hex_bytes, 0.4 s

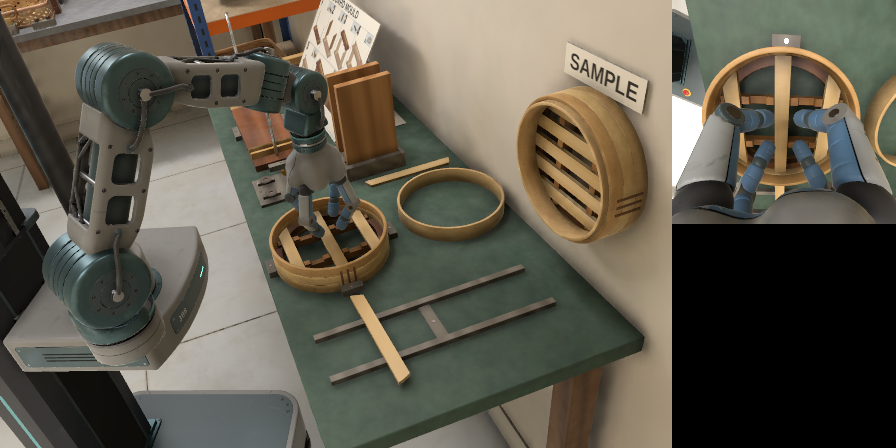R -115 645 887, 1 100 1, 91 0 -42, 42, tips 0 -30 158, 30 0 158, 0 30 158, -30 0 157. Base. Camera 720, -9 59 80, 99 15 0

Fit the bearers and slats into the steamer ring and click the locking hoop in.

BC79576977FB7F9336BD1800800800800800800800800800800800800800800800
